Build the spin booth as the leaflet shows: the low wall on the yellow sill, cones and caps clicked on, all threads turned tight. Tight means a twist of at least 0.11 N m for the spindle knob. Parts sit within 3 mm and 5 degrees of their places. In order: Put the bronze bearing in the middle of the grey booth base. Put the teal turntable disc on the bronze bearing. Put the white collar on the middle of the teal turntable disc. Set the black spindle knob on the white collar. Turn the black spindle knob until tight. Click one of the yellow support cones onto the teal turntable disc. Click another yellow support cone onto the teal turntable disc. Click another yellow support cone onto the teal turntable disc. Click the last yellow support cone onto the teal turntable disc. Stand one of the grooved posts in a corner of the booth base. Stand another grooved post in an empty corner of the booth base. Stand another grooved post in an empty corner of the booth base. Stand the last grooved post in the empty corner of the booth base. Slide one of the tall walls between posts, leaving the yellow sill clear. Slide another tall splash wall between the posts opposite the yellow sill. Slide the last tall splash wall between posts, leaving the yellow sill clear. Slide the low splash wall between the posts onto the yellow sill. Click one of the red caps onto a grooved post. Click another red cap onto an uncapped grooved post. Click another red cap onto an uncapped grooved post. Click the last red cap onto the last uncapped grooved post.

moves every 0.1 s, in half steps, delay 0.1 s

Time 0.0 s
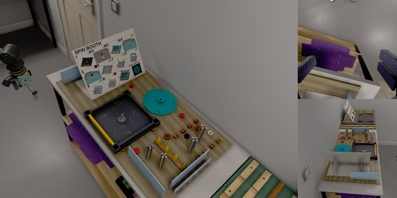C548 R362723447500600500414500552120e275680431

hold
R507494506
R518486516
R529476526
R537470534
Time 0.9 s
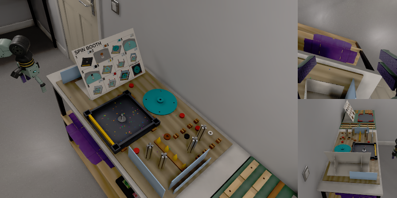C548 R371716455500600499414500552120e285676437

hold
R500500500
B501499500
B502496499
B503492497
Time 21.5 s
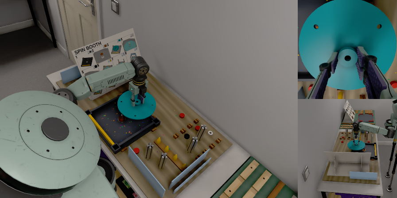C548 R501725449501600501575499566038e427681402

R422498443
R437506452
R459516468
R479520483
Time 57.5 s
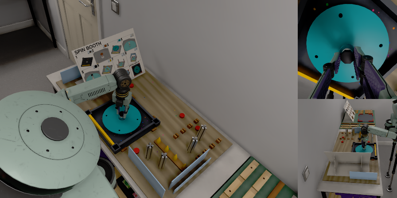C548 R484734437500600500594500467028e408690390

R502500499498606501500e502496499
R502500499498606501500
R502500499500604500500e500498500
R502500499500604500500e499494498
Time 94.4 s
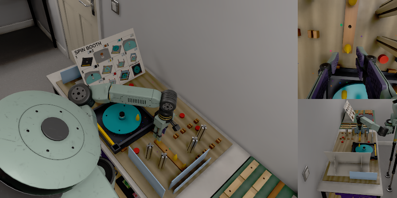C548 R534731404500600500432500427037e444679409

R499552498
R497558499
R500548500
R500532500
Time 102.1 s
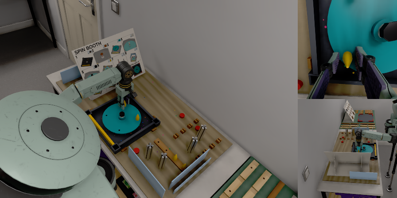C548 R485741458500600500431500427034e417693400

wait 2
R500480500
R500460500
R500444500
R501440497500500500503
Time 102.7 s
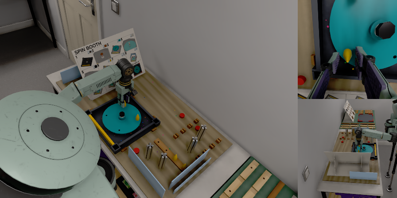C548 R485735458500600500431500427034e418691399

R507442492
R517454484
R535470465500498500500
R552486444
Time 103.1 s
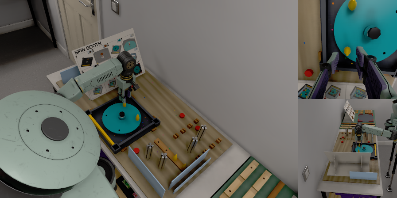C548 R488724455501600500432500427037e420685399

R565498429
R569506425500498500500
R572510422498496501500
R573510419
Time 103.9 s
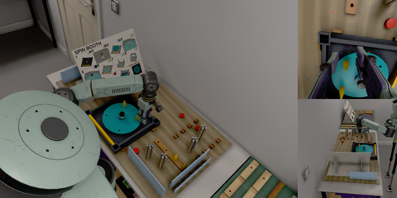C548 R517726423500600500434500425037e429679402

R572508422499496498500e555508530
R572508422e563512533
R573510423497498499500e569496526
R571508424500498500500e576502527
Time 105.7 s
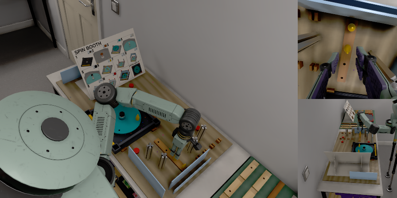C548 R554730382500600500438500422037e471680414

R498554501
R500558500500498500500
R500546500
R500532500500500500500
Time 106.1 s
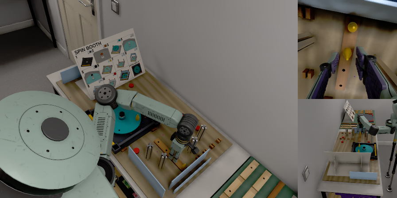C548 R554741382500600500438500422037e470685416

R499516498
hold
R500500500
hold
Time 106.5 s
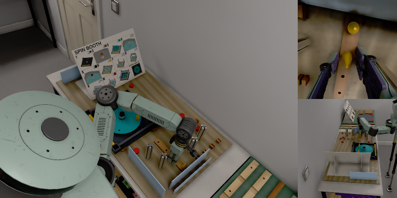C548 R554745382500600500438500422037e471687416

hold
hold
R500500500500500500472
hold
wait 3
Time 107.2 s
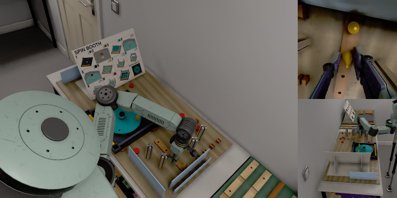C548 R554745382500600500438500422024e470687417

hold
hold
hold
hold
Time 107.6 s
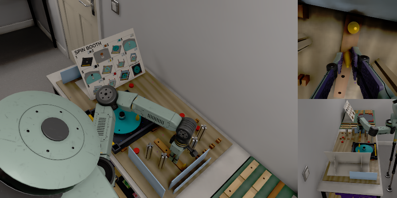C548 R554745382500600500438500422018e470687417

hold
R500484500
R498470501
R492456506
R480454513
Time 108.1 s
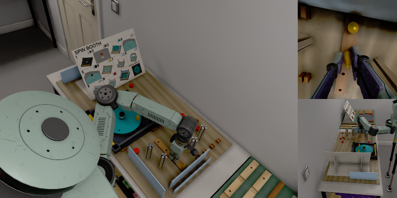C548 R554742382500600500438500422018e470685416

R454460529
R427472543
R410484553
R404490556
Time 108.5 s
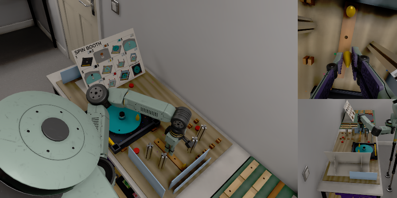C548 R545734388501600500438500422018e459684415

R406492555
R404492556e400506462
R405494558e401492450
R403492558e407502449
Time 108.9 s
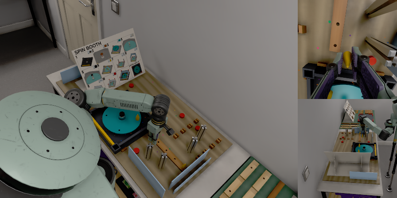C548 R525731400501600500438500422018e436688409

R405492558e416498444
R405494558e424490438
R403492558e431494439
R405490558e442486438
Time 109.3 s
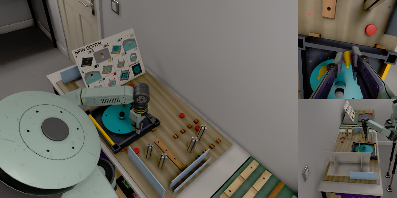C548 R504730413501600500438500422018e416687397

R407492557e451488443
R407492557
R405492558e464498455
R406494555e472482453
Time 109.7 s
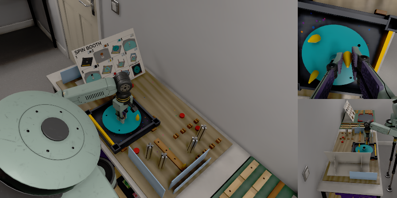C548 R484728425501600500438500422018e405687385

R415500549e479490463
R433508541
R456520529
R476524515
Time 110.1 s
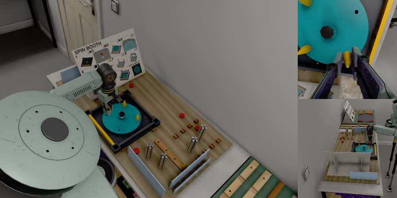C548 R466728436501600500438500422018e399686377

hold
R500506500
hold
hold
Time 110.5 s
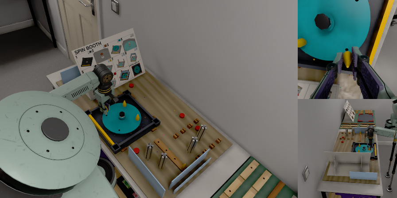C548 R463731438500600500438500422018e398688377

R501514502
R500528504
R500532504
R501528502
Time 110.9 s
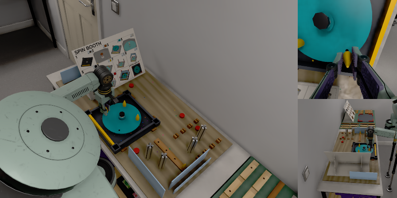C548 R463734438500600500438500422018e398690377

R500522500
R500516500
R500514500
R500512500
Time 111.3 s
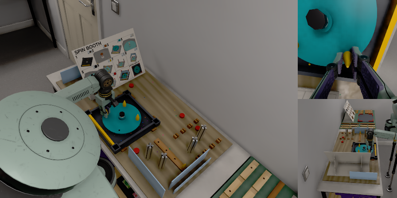C548 R463739438500600500438500422018e397692377

R498512501500500496500
R498510501500500491500
R497514499499500492500
R497518499499500494500
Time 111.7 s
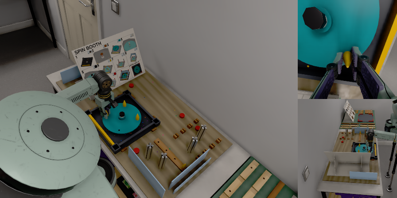C548 R463741438503600500438502422018e396695376

R498520501
R498522501
R498518501498500501500
R498512501
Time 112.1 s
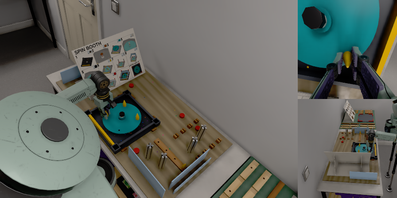C548 R463742438507600500438505422018e395697376

R498504501498500505500
R500496500500500509500
R500488500500500511500
R500482500500500509500
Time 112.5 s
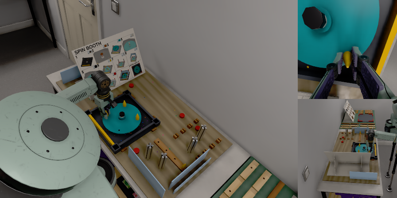C548 R463742438504600500438502422018e396695376

R500484500
hold
R500496500502498499500
hold
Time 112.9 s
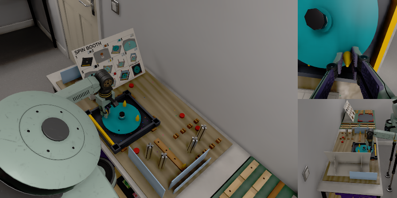C548 R463740438500600500438499422018e398692378

hold
R500504500
R500508500
R500508500500498500500
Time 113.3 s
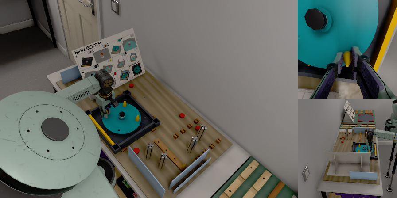C548 R463740438500600500438500422018e397692377

R500506500500498500516
R500502500
hold
hold
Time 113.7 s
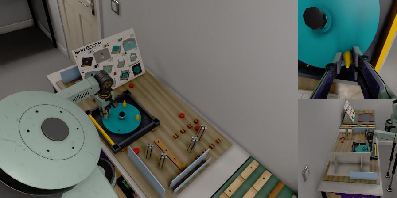C548 R463741438500600500439500421024e397693377

hold
hold
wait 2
R500480500
R500460500
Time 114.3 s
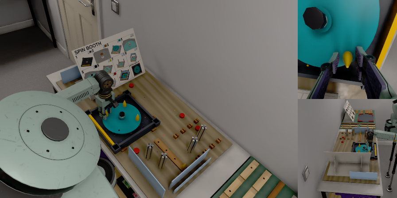C548 R463741438500600500439500421034e397693377

R500448500
R502444499
R508456494498502501500
R520470487498502501492
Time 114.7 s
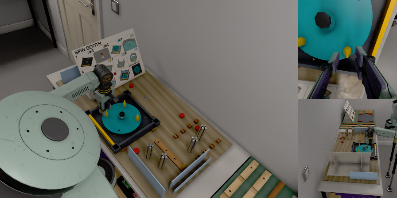C548 R463730438500600500439500421034e398688377

R542482472500506500500
R563486461500508500500
R578488450500510500500
R585488445500510500500
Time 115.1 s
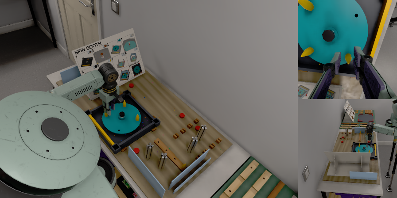C548 R471725433500600500436500423026e401685379

R588486441500510500500e534470527
R590486442500510500500e539466529
R590486442499512498500e547474536
R588486443497512499500e550502554
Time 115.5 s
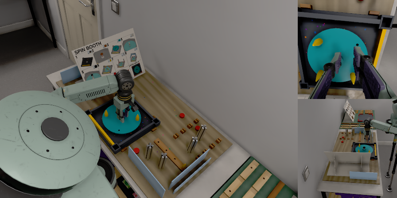C548 R490722420499600501430500428026e409678385

R590484442499512498500e558502557
R588486443499510498500e563488548
R589486440499510498500e577496555
R588486443499510498500e581498554
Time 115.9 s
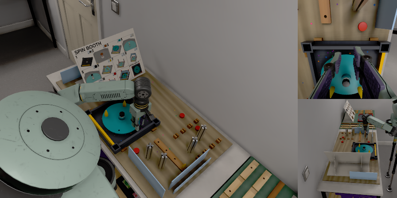C548 R509719408500600501424500435026e421676395

R590486442499512498500e586482540
R588486443500512500500e590472530
R589486440500512500500e602492538
R590486442499512498500e605498534
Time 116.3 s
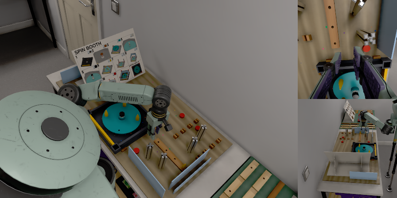C548 R528716395499600501419500441026e440673404

R590486442499510498500e604490521
R588486443499510498500e609500519
R588492443499512498500e609506515
R586502446499512498500
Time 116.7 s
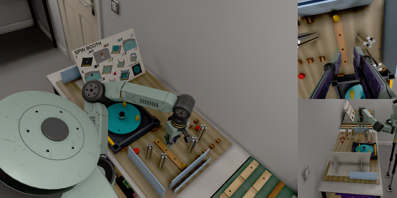C548 R547713382499600500415500448026e464672410

R573516452499508498500e587504498
R556530464499506498500e574532509
R533536481499504498500e547536512
R514530492e519524509
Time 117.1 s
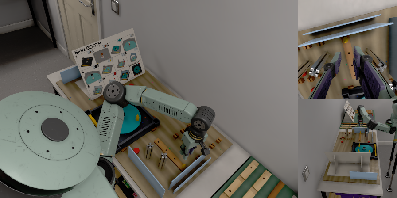C548 R562716372499600500411499454026e483674411

R503518497e502510504
R500506500500502500500
R500500500500502500500
R500498500
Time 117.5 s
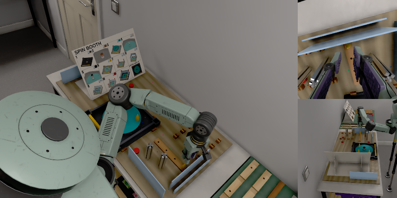C548 R564720370500600500411500455026e486677412

hold
hold
R496516506
R493534510
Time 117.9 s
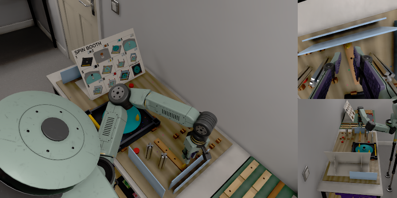C548 R564720371500600500411500455026e486677412

R494546507
R497552503
R499554503
R498556501
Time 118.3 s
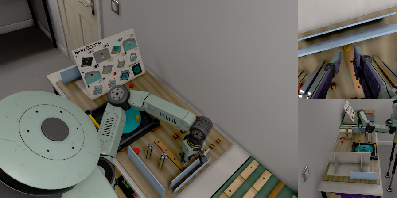C548 R563731372500600500411500455026e484682414

R503554497
R503550492
R504542494
R500530496
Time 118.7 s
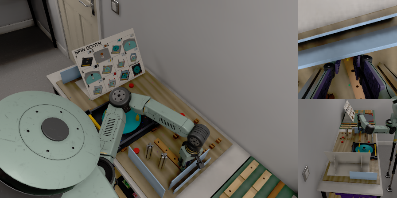C548 R564742371500600500411500455026e485687415

R501516497
hold
hold
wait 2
R500500500500500500483
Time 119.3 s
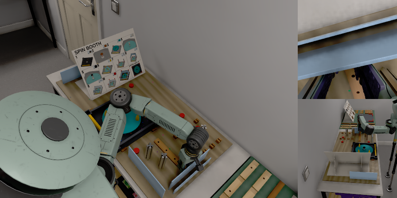C548 R564745371500600500411500455026e486688416

hold
hold
hold
hold
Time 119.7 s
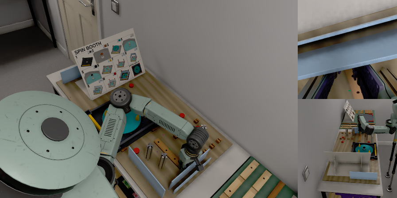C548 R564745371500600500411500455018e486688416

hold
hold
hold
R499486503
R498470505
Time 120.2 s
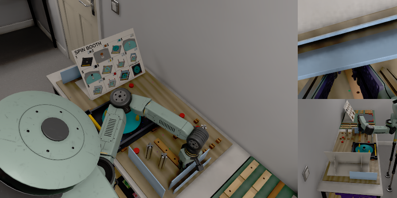C548 R564745371500600500411500455018e486688416

R496452506
R496442506
R497434503
R499434503
